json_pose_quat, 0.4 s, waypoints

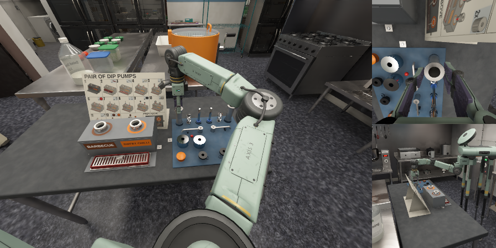R 752 230 927, 0 0 -100, 92 39 0, 44. Base. Camera 235 25 1334, 69 22 -69, 30 -95 0
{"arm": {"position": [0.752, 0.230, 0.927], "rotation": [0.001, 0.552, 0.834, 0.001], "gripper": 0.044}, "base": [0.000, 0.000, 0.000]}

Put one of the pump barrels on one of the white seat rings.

{"arm": {"position": [0.737, 0.245, 1.004], "rotation": [0.000, 0.551, 0.834, 0.001], "gripper": 0.036}}
